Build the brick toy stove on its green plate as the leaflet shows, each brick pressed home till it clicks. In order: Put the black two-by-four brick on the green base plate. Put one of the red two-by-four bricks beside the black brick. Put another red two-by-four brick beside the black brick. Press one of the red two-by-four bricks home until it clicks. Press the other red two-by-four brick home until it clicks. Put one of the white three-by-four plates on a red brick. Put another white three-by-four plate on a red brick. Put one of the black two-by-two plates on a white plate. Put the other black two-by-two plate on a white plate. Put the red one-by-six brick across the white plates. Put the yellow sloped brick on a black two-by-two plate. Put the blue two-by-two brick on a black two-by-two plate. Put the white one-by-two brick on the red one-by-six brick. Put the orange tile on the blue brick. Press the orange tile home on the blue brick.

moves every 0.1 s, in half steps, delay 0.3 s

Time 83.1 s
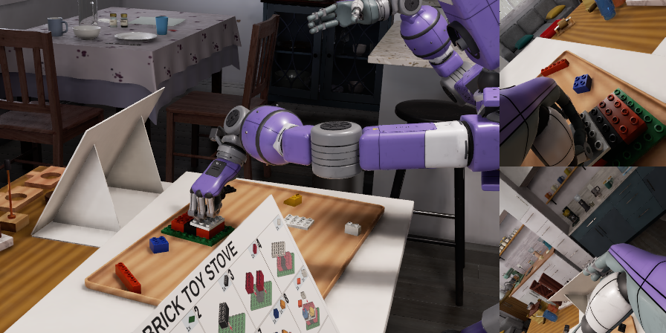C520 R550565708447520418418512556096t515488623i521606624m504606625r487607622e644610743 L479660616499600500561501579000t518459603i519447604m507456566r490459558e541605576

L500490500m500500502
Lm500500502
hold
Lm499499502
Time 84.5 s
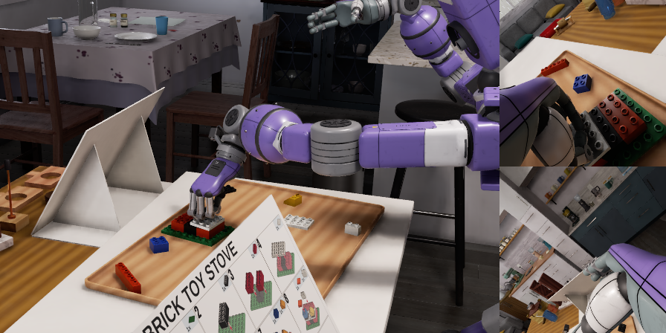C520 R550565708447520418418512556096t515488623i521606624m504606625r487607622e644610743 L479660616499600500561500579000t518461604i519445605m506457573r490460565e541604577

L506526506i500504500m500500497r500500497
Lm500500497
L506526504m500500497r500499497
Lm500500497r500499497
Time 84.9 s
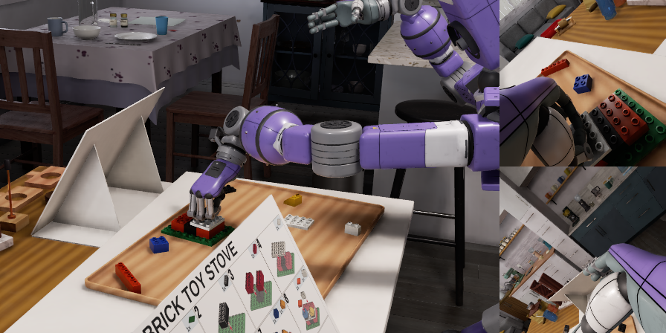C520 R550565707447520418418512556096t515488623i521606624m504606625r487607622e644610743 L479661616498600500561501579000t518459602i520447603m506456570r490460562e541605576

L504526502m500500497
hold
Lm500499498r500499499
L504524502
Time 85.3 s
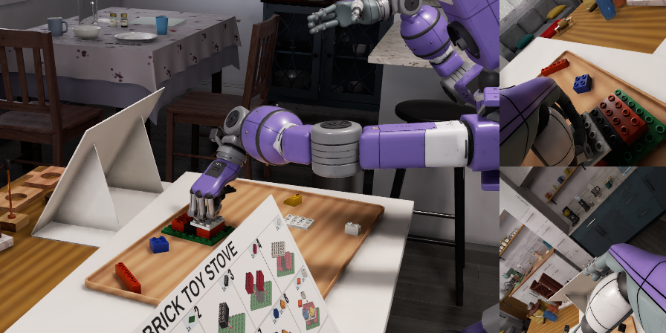C520 R550565708447520418418512556096t515488623i521606624m504606625r487607622e644610743 L479661616498600500561501579000t518459602i520447603m506456566r490459558e541605576

L502514502t500499501i500502502m500500501r500500501
L502502500t500503503i499497503m500503504r500501505
L502494500t500506504i499494504m500501506r500501505
L500488500m500500505r500501506
L500490500i499496502m500500504r500501505
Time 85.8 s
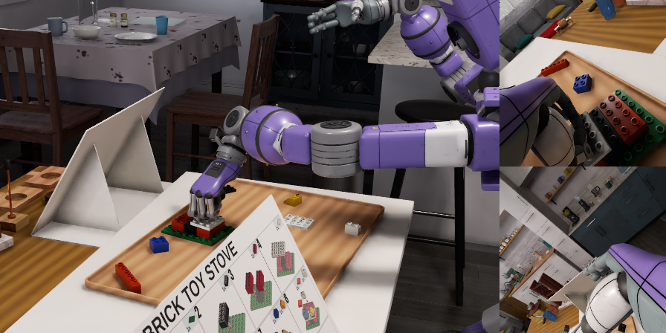C520 R550565708447520418418512556096t515488623i521606624m504606625r487607622e644610744 L479660616499600500561501579000t518459603i520447604m506456564r490458557e541605576

Lm500500502
Lm500500502
Lm500500502
Lt500497500i501503500m500499503
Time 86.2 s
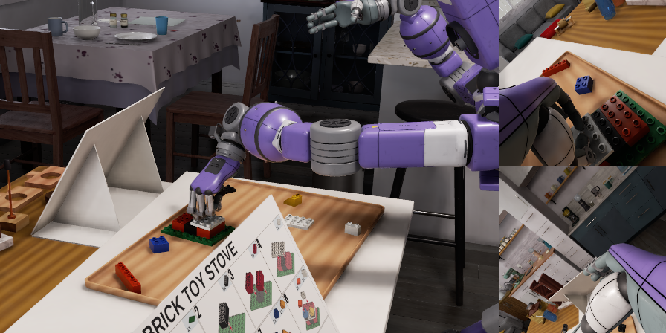C520 R550565708447520418418512556096t515488623i521606624m504606625r487607622e644610744 L479659616500600500561500579000t518464606i518441608m506457570r490460564e541604576

L500498504t500497499i501503499
L498500506t499499500i500502500
L498504504t500500499i500502499
L500508502t501496497i501505497m500500498r500499498
L502512500t500502500i500501500m500500501r500500501
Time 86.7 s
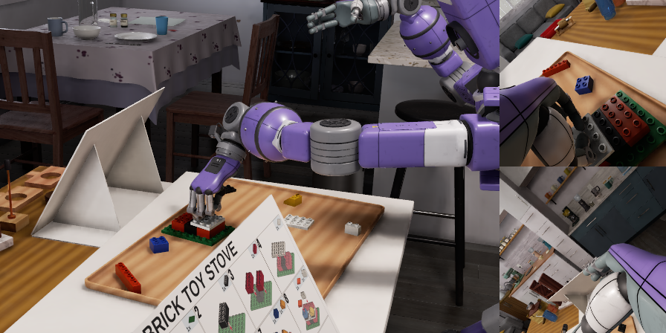C520 R550565708447520418418512556096t515488623i521606624m504606625r487607622e644610743 L479658616500600500561500579000t518463607i519443608m506457574r490460566e541604577

L504516500t500498499i500503499m500500499r500500499
L504518500t500501502i499497503m500500501r500500501
L504524500t500501501i499497502
L500526498t500500501i500500501r499500500
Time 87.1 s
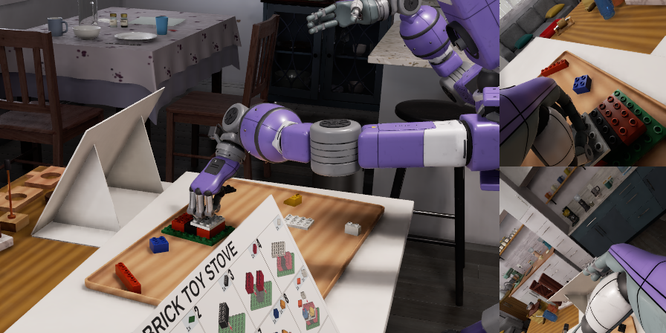C520 R550565708447520418418512556096t515488623i521606624m504606625r487607622e644610743 L479660617500600500561500579000t518461605i519446606m506456573r490460565e541604577

L500528496t500498500i500502500m500500497r500500497
L502528498t500496500i500504500
L506526502t500496500m500500497r500500497
L504526502m500500497r500500497
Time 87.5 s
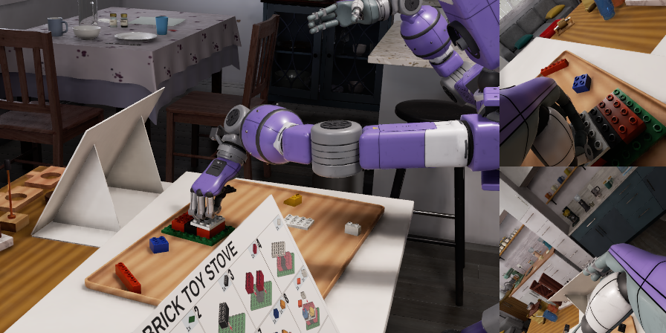C520 R550565708447520418418512556096t515488623i521606624m504606625r487607622e644610744 L479660617499600500561501579000t518461604i519446605m506457574r490460566e541605577

Lt500498500m500500497
Lt500499501i500502501m500500497r500499497
Li500501501m500500497r500499497
Lt500500501m500500497
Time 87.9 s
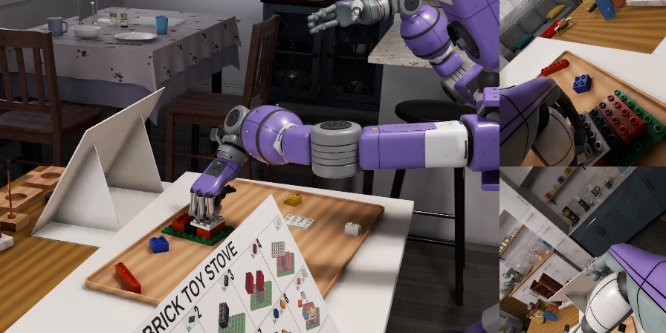C520 R550565708447520418418512556096t515488623i521606624m504606625r487607622e644610743 L479660617499600500561501579000t518459603i519447604m507456570r490460562e541605577

Lm500500497r500499498
L502524500
L502512500t500501502i500499502m500500501r500500501
L500500500t500504503i499496503m500500505r500501505
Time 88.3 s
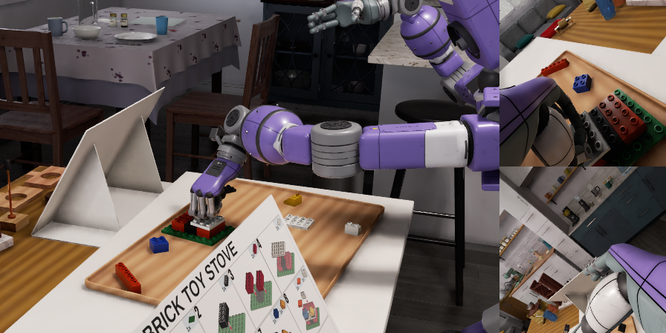C520 R550565708447520418418512556096t515488623i521606624m504606625r487607622e644610743 L479660617499600500561501579000t518459603i519447604m507456566r490459558e541605577

L500492502t500505503i499494503m500502506r500502508
L500488500t500505502m500500507e498486502
Lt499503501i499497501r500500504
Lm499499504r500500502
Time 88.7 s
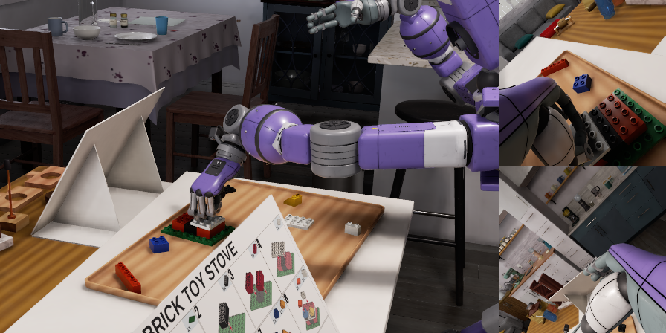C520 R549565708447520418418512556096t515488623i521606624m504606625r487607622e644610744 L479660617500600500561500579000t518461605i519445606m507457568r490459560e541605577

hold
L500500500
Lt500497500i500503500
L500504502t501497499i501502499m500500499r500500499
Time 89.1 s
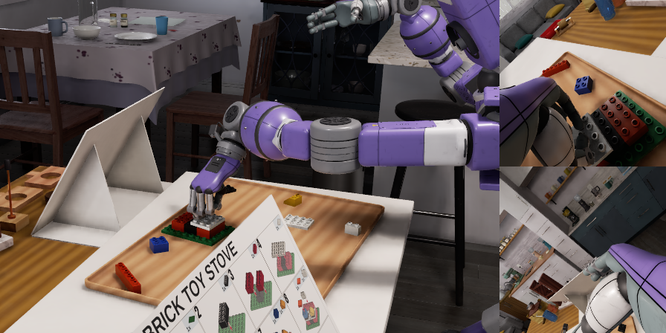C520 R550565708447520418418512556096t515488623i521606624m504606625r487607622e644610744 L479658617500600500561500579001t517465606i518441608m506457574r490460566e541603577

L500508502t500498500i500502500m500499500r500499500
L500514502t500499499i500502499r500500499
L502516500t501496497i501505497m500500497r500500498
L502520500t501493496i502508496r500500497
L502522500m500500497r500500497
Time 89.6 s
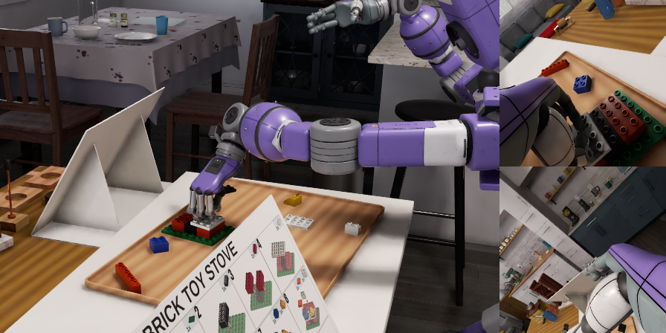C520 R550565708447520418418512556096t515488623i521606624m504606625r487607622e644610743 L479659617500600500561500579000t518462606i519443608m506456574r490459566e541604577

L502524500m500500497r500500497
L502526500m500500497r500500497
L504526502t500497499m500500497r500500497
L506526506t500497500i500503501m500500497r500499497
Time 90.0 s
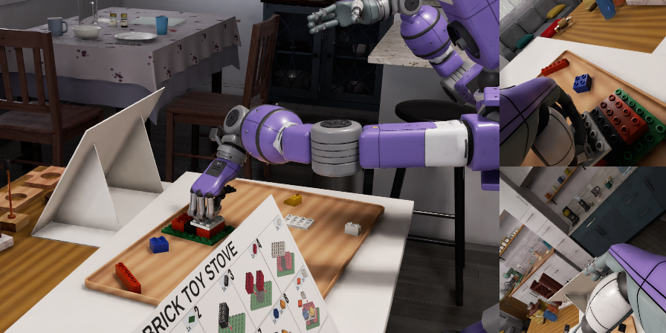C520 R550565707447520418418512556096t515488623i521606624m504606625r487607622e644610743 L479660616499600500561501579000t518459603i520447604m506456570r490460563e541604577

L504526504m500500497r500499497
Lt500498500m500500497
Li500503501r500499498
L504526502t500499501i500502501m500499498
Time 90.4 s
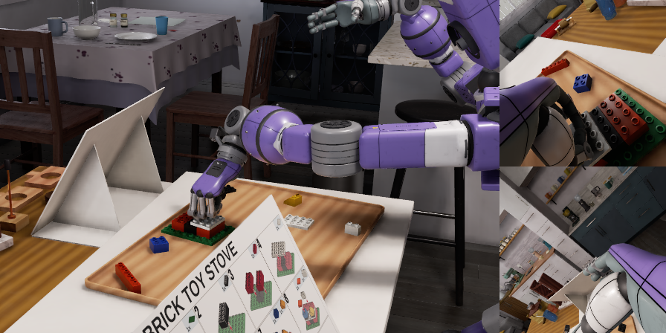C520 R550565707447520418418512556096t515488623i521606624m504606625r487607622e644610743 L479660617498600500561501580000t518458603i520447604m506456566r490459559e541605577

L504526502500500496500r500499499
Lr500499499
L504524502t500500501
L502514502t500501502i499500502m500500502r500501502
L500502502t500504503i499497503m500501507r500501505
L500494502t500506503i499495503r500502509
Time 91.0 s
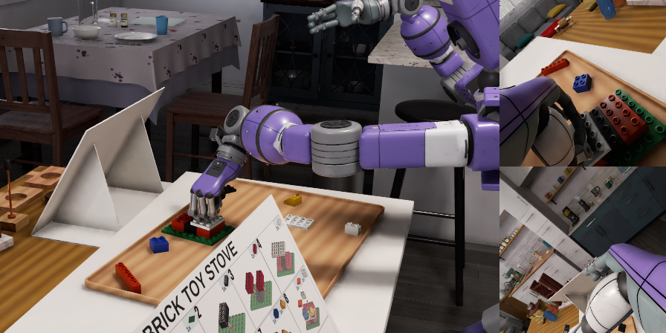C520 R550565708447520418418512556096t515488623i521606624m504606625r487607622e644610743 L479660617498600500560501580000t518458603i520447604m506455563r490457556e541605577

L502488500t500506503i499495503r500502508
Lt499505502m500500502r500501505
Lt500502501m500500502
L498500500m500500502
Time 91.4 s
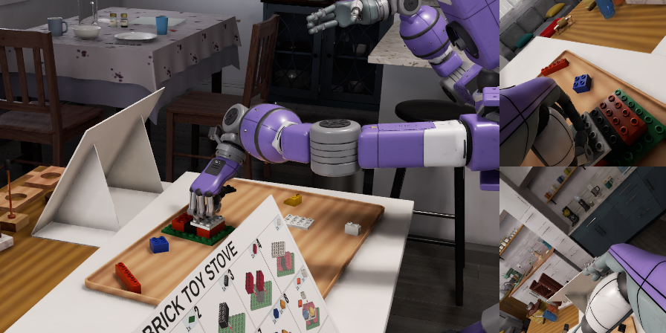C520 R549565708447520418418512556096t515488623i521606624m504606625r487607622e644610744 L479659617500600500561500579000t518462605i519443607m506457569r490459563e541604577

Lm500500502
Lt500497500i500503500m500500503
L500502502t500497498i500503498m500500502
L498506504t500498499i500502499
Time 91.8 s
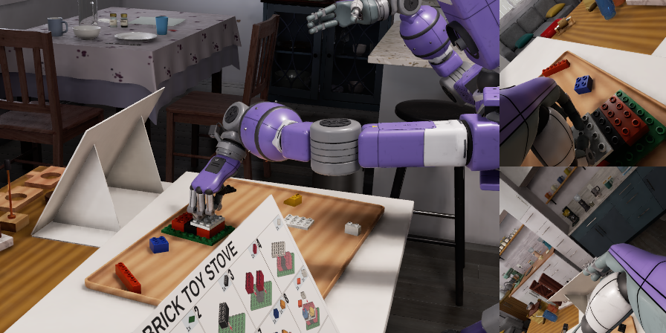C520 R550565708447520418418512556096t515488623i521606624m504606625r487607622e644610744 L479659617500600500561500579002t518465607i518441608m506457572r490460566e541604577

L500512502t500499499i500502499
L502516500t500497498i501505498m500499498r500500498
L502518498t501493496i502508496m500500497r500500497
L502522498m500500497r500500497
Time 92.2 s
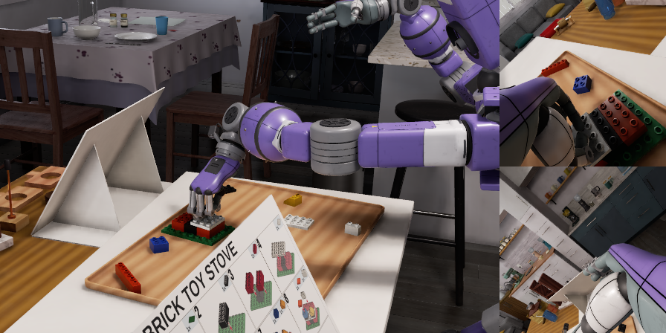C520 R550565708447520418418512556096t515488623i521606624m504606625r487607622e644610743 L479659617500600500561500579000t518463606i519443607m506457574r490460566e541604578

L502522500m500500497r500500497
L500524500t500497499i500503500m500500497r500500497
L502526502t500498500m500500497
L504526504i500502501m500500497r500499497
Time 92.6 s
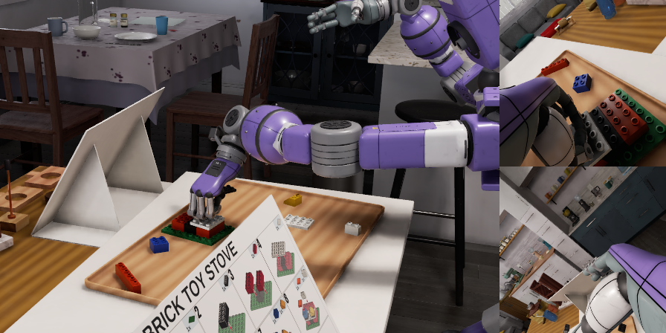C520 R550565707447520418418512556096t515488623i521606624m504606625r487607622e644610743 L479660617499600500560501580000t518459603i520448604m506457570r490460563e541605577

Lm500500497
Lt500499501m500500497r500499497
L502524502
Li499501501m500499498r500499498
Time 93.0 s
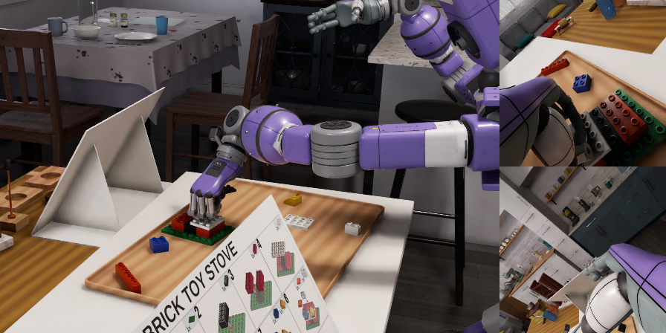C520 R550565708447520418418512556096t515488623i521606624m504606625r487607622e644610743 L479660617498600500560501580000t518459603i520448604m506456566r490459559e541605577

hold
Li500501502m500499499r500499499
L504522502
L502508502
L500492502
L498486502
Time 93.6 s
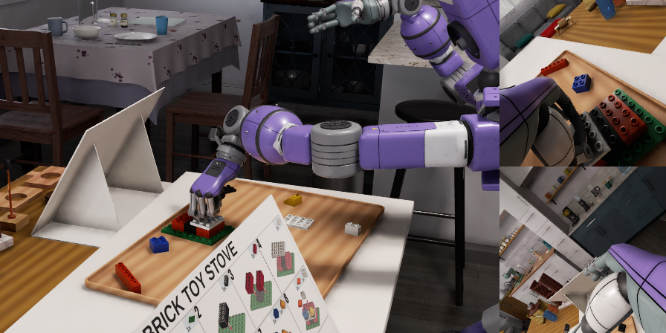C520 R550565708447520418418512556096t515488623i521606624m504606625r487607622e644610743 L479660617499600500561501580000t518459603i520448604m506455563r490457556e541605577

L498484500500498500500t500503502i499496502m500501511r500503510e500484500
L498488502500492500500
L494494506500484500500
L492500508500480500500
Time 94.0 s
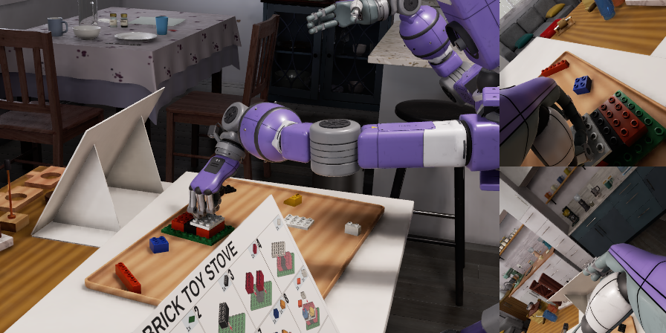C520 R549565708447520418418512556096t515488623i521606624m504606625r487607622e644610744 L479658617500600500561500580000t518460604i520448606m506455563r490457556e541604578

L492502508500482500500
L496504504500490500500
L498506502500496500500
hold
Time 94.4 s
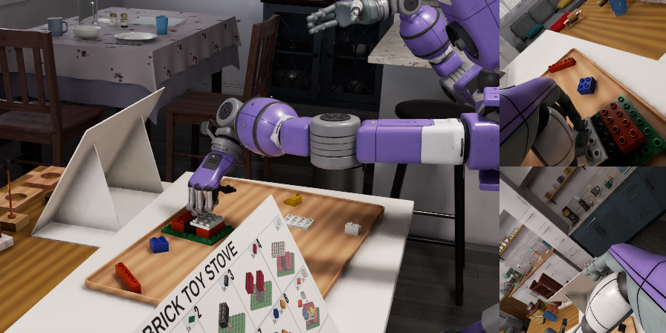C520 R549565708447521418418512556096t515488623i521606624m504606625r487607622e644610744 L477657618500600500551500586000t518462606i519444608m506456574r490460566e541603583

L500502500
hold
hold
L500506500
L500512500
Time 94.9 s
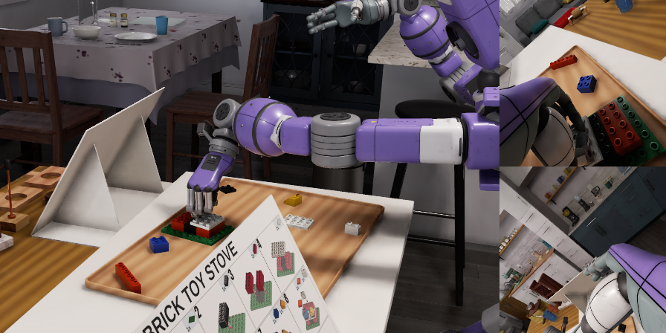C520 R550565708447520418418512556096t515488623i521606624m504606625r487607622e644610744 L477658619500600500548500588000t518462606i519444608m506456574r490460566e542604586

L500516498
L502518500
L504522500
L504526500t500500501
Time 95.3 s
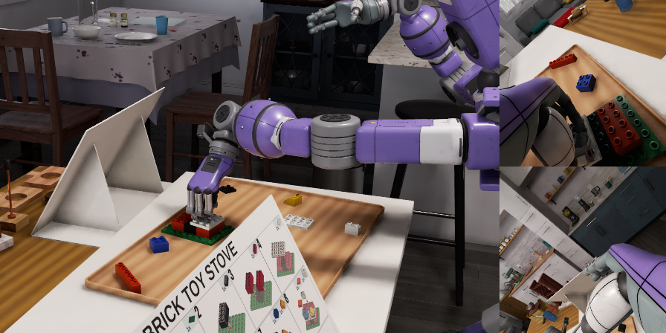C520 R550565708447520418418512556096t515488623i521606624m504606625r487607622e644610744 L477659618500600500548500588000t518462606i519444607m506456574r490460566e542604586

L504530498i499499503
L504528498
L504528500498500496500t500500503i499498504
L508528502
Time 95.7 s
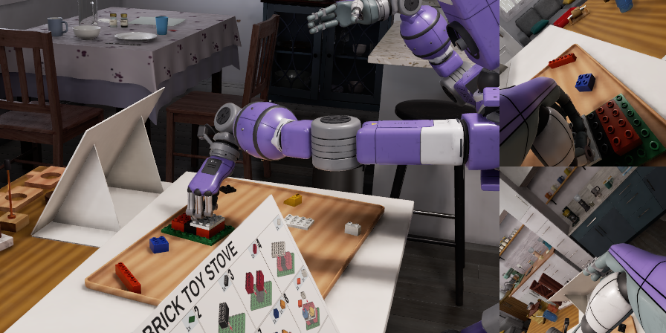C520 R550565708447520418418512556096t515488623i521606624m504606625r487607622e644610743 L477660618499600500548500588000t518462605i519444606m506456574r490460566e542605586

L506528502i499498505
L504528498i499498505
Lt500502503
Lt499502503
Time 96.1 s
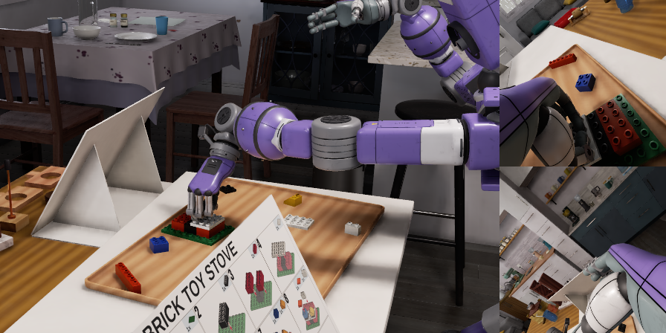C520 R550565708447520418418512556096t515488623i521606624m504606625r487607622e644610744 L477660618498600500548501588000t518461605i519444606m506456574r490460566e542605586

Li498497505
Lt499503504i498497506
L504526500i498496506
L502512500
L502494500
L502486500i498495504
L502486498t500501499i499496502
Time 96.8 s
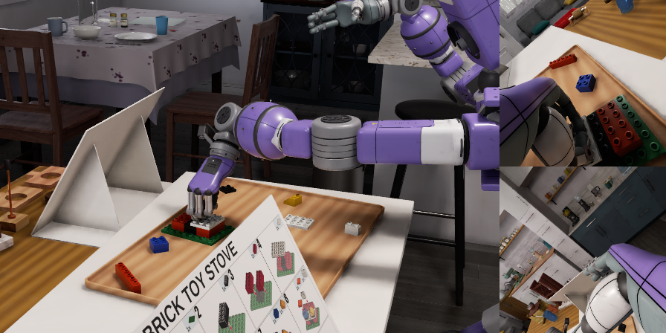C520 R550565708447520418418512556096t515488623i521606624m504606625r487607622e644610744 L477660618498600500548501588000t518461606i519445607m506456574r490460566e542605586

L502490498t500499498i500500499
Lt501498498i501502497
Lt501499498i501503496
L502500498
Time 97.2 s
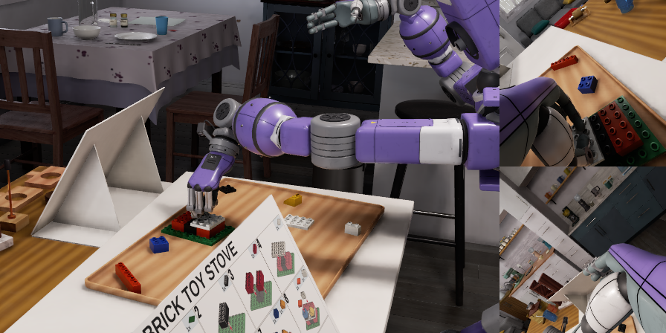C520 R550565708447520418418512556096t515488623i521606624m504606625r487607622e644610744 L477657618500600500548500588000t517464609i518441612m506456574r490460566e542604586

L519500491
L537502482
L533506484
L516508493
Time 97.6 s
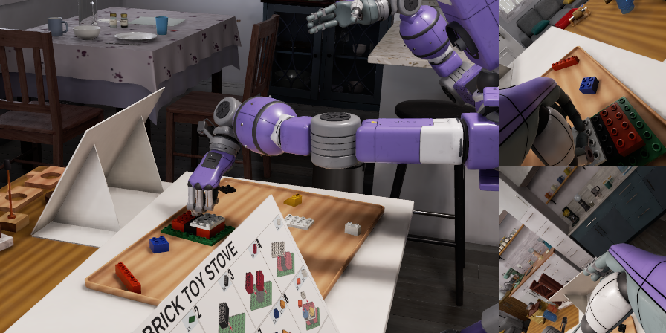C520 R550565708447520418418512556096t515488623i521606624m504606625r487607622e644610744 L478657618500600500548500588000t518462606i519443608m506456574r490460566e542603585

L506506500
L502504500
hold
hold
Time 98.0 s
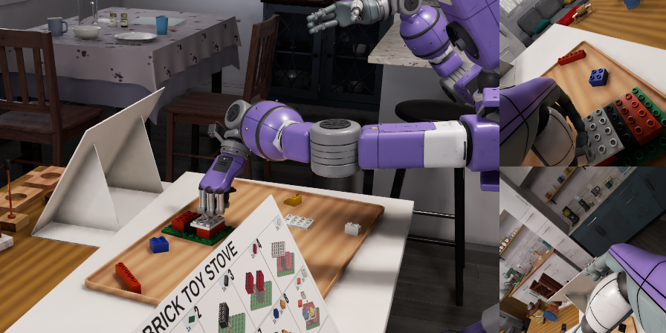C520 R550565708447520418418512556096t515488623i521606624m504606625r487607622e644610744 L483658615500600500548500588000t518462606i519443608m506456574r490460566e541605577

L498506500
L498512498
L500514498
L502516498
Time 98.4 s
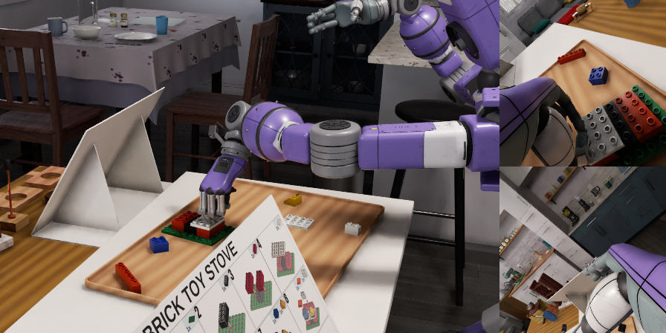C520 R550565708447520418418512556096t515488623i521606624m504606625r487607622e644610744 L484658615500600500548500588000t518462606i519443608m506456574r490460566e541605577

L504520498
L504524498
L502526498t499500501
L502528496i499499503
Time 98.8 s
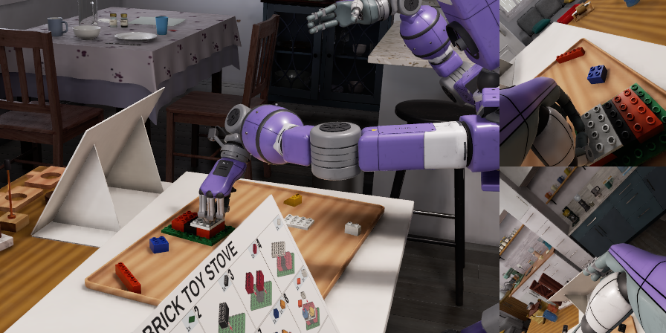C520 R550565708447520418418512556096t515488623i521606624m504606625r487607622e644610744 L484660615500600500548500588000t518462606i519444607m506456574r490460566e541606577

L504528500i499499504
L506526504t499501503i499498505
L506526502
L504528500t500502504i499497506
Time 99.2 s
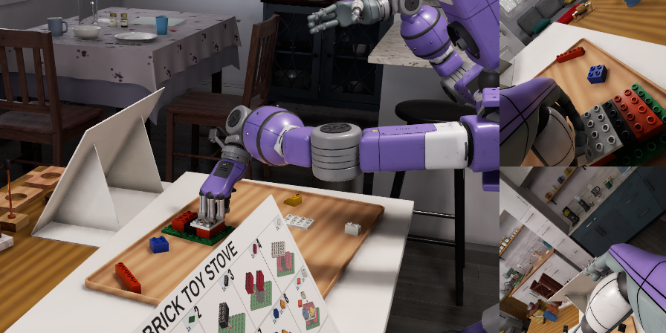C520 R550565708447520418418512556096t515488623i521606624m504606625r487607622e644610743 L484660615499600500548500588000t518461604i519445605m506456574r490460566e541606577

hold
Lt499503504
Lt499503504i498496506
hold
L504526500t500507504i498492506
L502512500t500515504i497485505
L500494500t499522504i496476504
